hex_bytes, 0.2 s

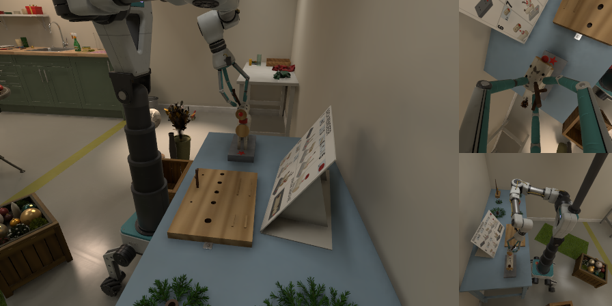R 38 288 997, 37 93 5, -91 34 24, 35, tips 0 -24 199, 20 12 199, -21 12 199. Base. Camera 511, 0 46 89, 100 -1 0

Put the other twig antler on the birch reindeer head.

800800800800800800C59800800800800800800800800800800800800
